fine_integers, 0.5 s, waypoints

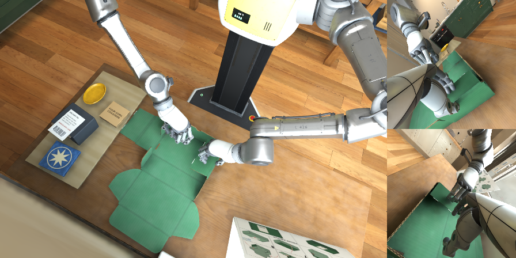R 575 -66 123, 20 0 -98, 16 99 3, 39, tips 13 13 129, 16 89 130, 7 47 80, -11 43 72. L 576 87 89, 14 -8 -99, 6 100 -7, 31, tips 14 -26 134, 24 -73 135, 6 -73 135, -11 -69 131. Base. Camera 952 109 989, -45 -14 -88, -44 89 9
57467,-6559,12349,2394,29352,261,3907,1281,1262,12915,1628,8918,13027,706,4661,8014,-1077,4301,7162,57574,8721,8948,829,29940,-1164,3051,1449,-2592,13442,2425,-7260,13472,649,-7267,13473,-1090,-6888,13118,0,0,0

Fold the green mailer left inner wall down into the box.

57015,-6189,2761,2460,29542,95,6025,972,-94,13390,1613,10379,13508,710,4680,7957,-1079,4301,7171,57620,8673,8583,877,29938,-1112,1523,1547,-3186,13351,2430,-7140,13470,647,-7274,13470,-1093,-6881,13121,21,17,3
